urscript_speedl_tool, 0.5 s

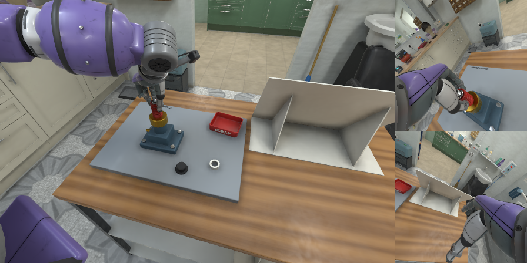R 349 130 104, 0 100 0, 52 0 86, 96, tips 15 -12 123, 21 106 124, 4 106 125, -13 107 122. L -124 325 443, 0 100 0, 61 0 -79, 24, tips 15 -26 124, 24 -65 125, 6 -66 125, -10 -40 63. Base. Head 31 45. Camera 1310, 0 71 71, 100 0 0

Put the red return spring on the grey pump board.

speedl(in_tool([0.000, 0.000, 0.000, 0.00, 0.00, 0.00]), a=5) # right
rq_move(0) # right
set_thumb([0.000, 0.000, 0.000]) # right
set_index([0.000, 0.000, 0.000]) # right
set_middle([0.000, 0.000, 0.000]) # right
set_ring([0.000, 0.000, 0.000]) # right
speedl(in_tool([0.001, -0.001, -0.114, 0.00, 0.00, 0.61]), a=5) # left
rq_move(231) # left
set_thumb([0.000, 0.000, 0.000]) # left
set_index([0.000, 0.003, -0.001]) # left
set_middle([0.000, 0.003, 0.000]) # left
set_ring([0.000, -0.002, -0.009]) # left
set_base([0.000, 0.000, 0.000])
set_head([0.00, 0.00])
